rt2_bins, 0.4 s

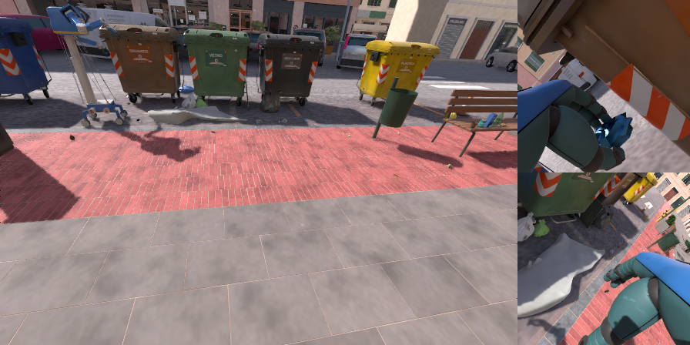R 527 -213 1269, 0 -1 -100, 100 0 0, 96, tips 15 -12 123, 21 106 124, 4 106 125. L 138 598 1003, -1 42 -91, 0 -91 -42, 33, tips 15 -21 124, 21 -71 125, 4 -69 124. Base. Camera 1322 -4292 1512, 29 78 -56, 95 -31 5

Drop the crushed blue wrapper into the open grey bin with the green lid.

0 127 125 128 128 128 128 0 128 128 128 128 128 128 128 128 128 128 125 130 128 128 128 207 128 128 128 128 128 128 128 128 128 138 51 163
